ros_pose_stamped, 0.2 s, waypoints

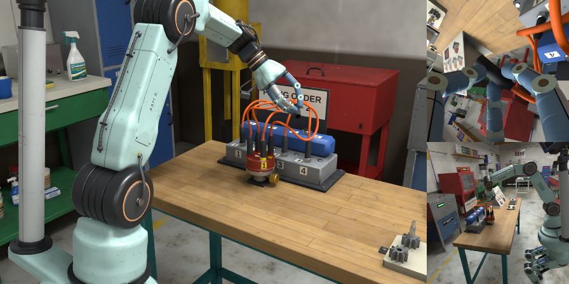R 545 -95 1062, 20 -64 -74, 96 30 1, 19, tips 0 -24 146, 16 4 150, -12 1 148. Base. Camera -488 -601 1392, 74 57 -36, 61 -80 -2
pose: {position: {x: 0.5447, y: -0.0945, z: 1.0621}, orientation: {x: 0.556, y: 0.750, z: -0.209, w: 0.291}}
gripper: {position: 0.0188}
thumb: {thumb_x: 0.0000, thumb_y: -0.0237, thumb_z: 0.1463}
index: {index_x: 0.0162, index_y: 0.0042, index_z: 0.1498}
middle: {middle_x: -0.0117, middle_y: 0.0010, middle_z: 0.1483}
base: {forward: 0.0000, left: 0.0000, turn_left: 0.000}

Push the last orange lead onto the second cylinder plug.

pose: {position: {x: 0.5521, y: -0.0392, z: 1.0830}, orientation: {x: 0.649, y: 0.662, z: -0.133, w: 0.351}}
gripper: {position: 0.0039}
thumb: {thumb_x: 0.0000, thumb_y: -0.0243, thumb_z: 0.1466}
index: {index_x: -0.0008, index_y: 0.0011, index_z: 0.1414}
middle: {middle_x: 0.0044, middle_y: 0.0007, middle_z: 0.1413}
